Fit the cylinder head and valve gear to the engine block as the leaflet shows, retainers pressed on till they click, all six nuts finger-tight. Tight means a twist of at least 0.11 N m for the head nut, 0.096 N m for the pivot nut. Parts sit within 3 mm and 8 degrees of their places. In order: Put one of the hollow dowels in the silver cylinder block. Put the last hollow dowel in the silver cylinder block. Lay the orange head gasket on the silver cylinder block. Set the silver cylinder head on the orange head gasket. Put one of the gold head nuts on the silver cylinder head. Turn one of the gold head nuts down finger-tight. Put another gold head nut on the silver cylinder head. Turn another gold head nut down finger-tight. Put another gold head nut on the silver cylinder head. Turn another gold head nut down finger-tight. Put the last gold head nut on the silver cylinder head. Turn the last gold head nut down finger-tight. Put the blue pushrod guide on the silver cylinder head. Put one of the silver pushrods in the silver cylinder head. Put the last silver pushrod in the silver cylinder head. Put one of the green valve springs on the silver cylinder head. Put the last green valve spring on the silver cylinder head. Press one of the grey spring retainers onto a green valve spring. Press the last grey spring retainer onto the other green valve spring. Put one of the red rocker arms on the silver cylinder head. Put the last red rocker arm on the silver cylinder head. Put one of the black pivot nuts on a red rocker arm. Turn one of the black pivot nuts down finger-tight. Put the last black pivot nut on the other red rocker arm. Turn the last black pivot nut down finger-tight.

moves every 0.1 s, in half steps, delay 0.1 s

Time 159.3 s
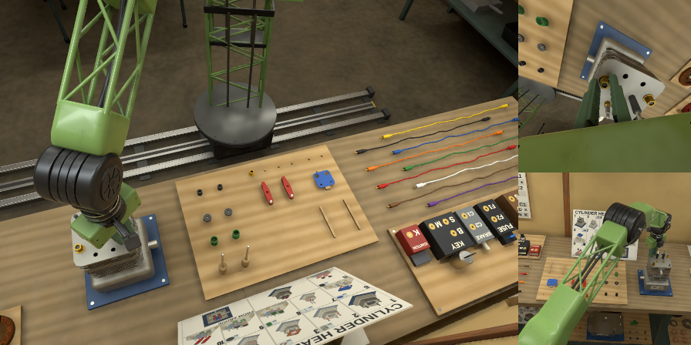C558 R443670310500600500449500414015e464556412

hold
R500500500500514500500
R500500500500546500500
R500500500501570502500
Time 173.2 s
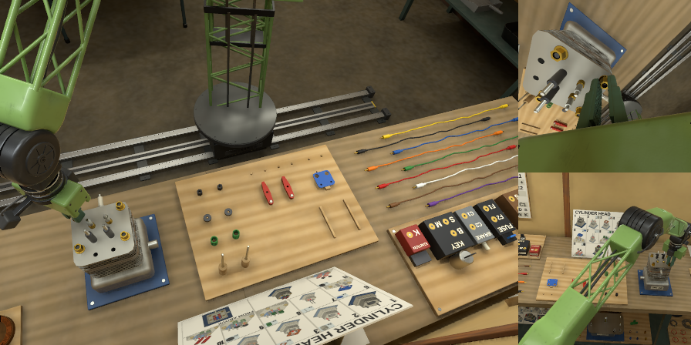C558 R416670320500600500410500543012e448553418

R500500500500582500500
R500500500500582500500
R500500500500582500500
R500500500500580500500
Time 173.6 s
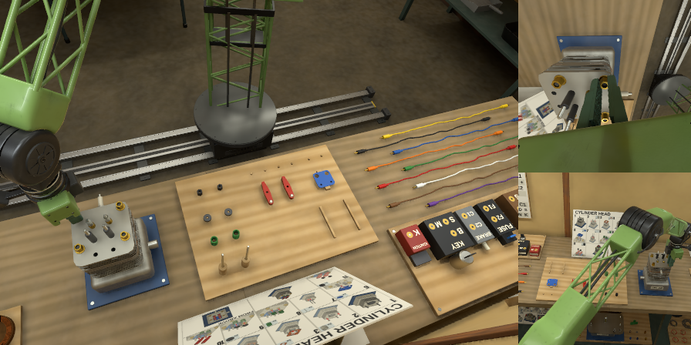C558 R416670320500600500452500587012e448553418

R500500500500580500500
R500500500500582500500
R500500500500582500500
R500500500500582500500
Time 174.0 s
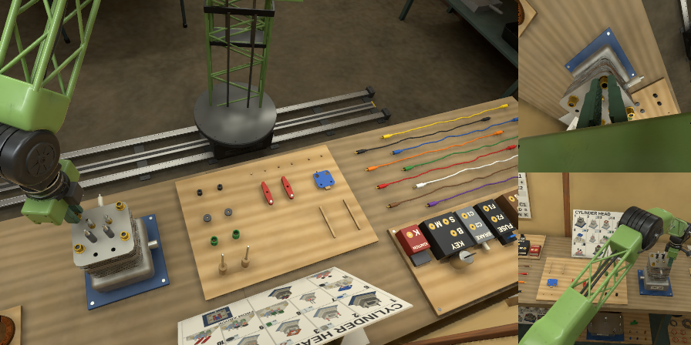C558 R416670320500600500519500598012e448553417

R500500500500582500500
R500500500500582500500
R500500500500582500500
R500500500500582500500
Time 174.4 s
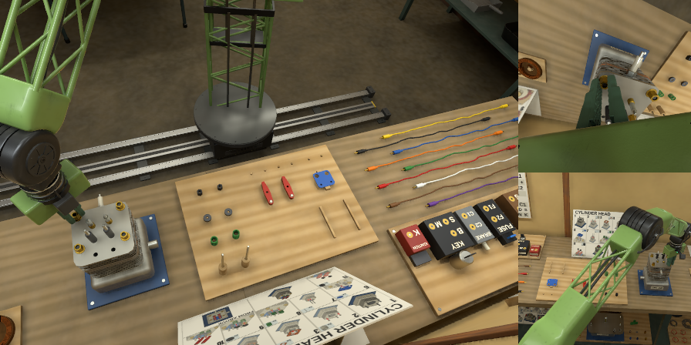C558 R416670320500600500567500574012e448553417

R500500500500582500500
R500500500500582500500
R500500500500582500500
R500500500500570500500
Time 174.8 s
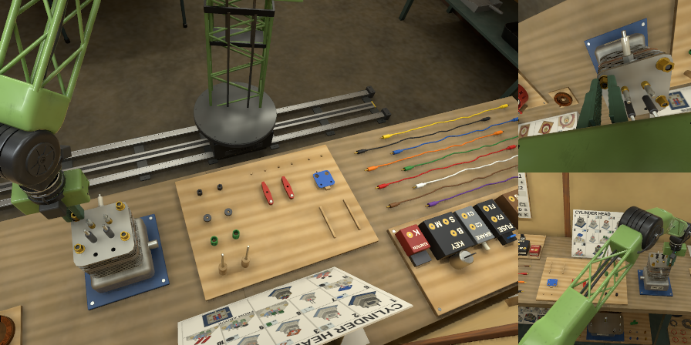C558 R416670320500600500598500521012e448553417

R500500500500540500500
hold
hold
R500500500500500500514
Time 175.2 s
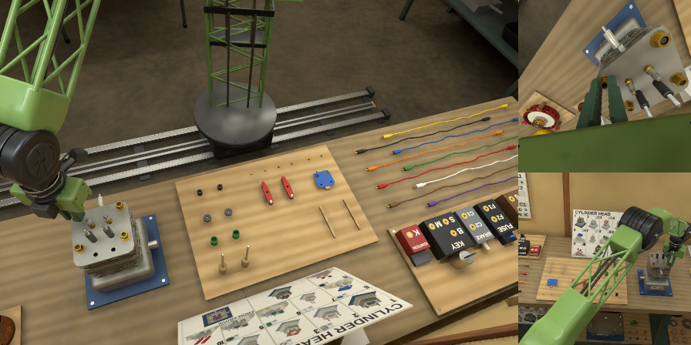C558 R416670320500600500599500488012e448553417

R500500500500500500505
hold
hold
hold
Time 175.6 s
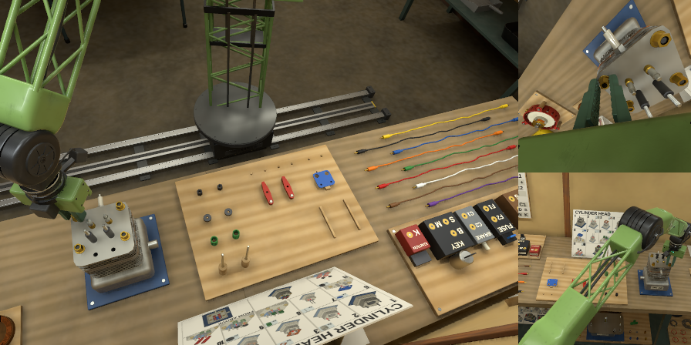C558 R416670320500600500599500488017e448553417

R500500500500476500500
R500500500500442500500
R500500500500422500500
R500500500500418500500
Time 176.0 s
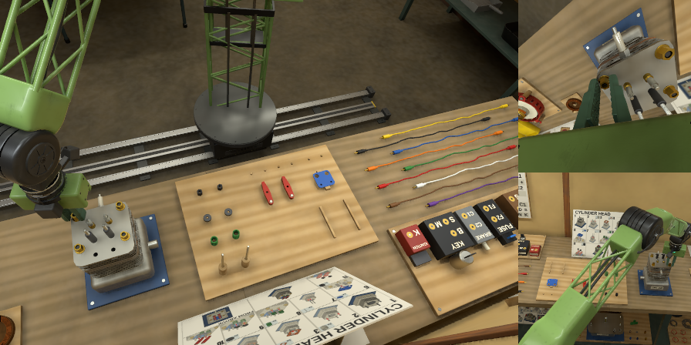C558 R416670320500600500599500516017e448553417

R500500500500418500500
R500500500500418500500
R500500500500418500500
R500500500500418500500
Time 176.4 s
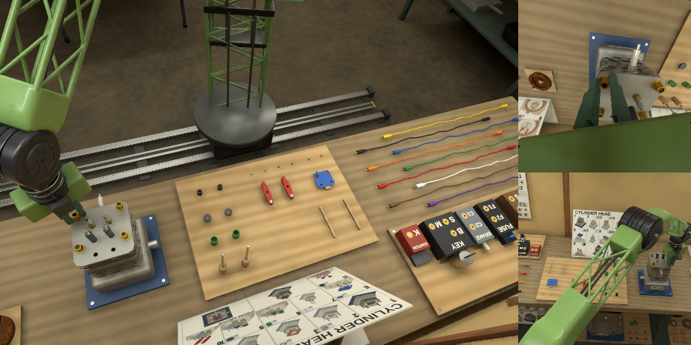C558 R416670320500600500571500571017e448553417

R500500500500418500500
R500500500500418500500
R500500500500418500500
R500500500500420500500
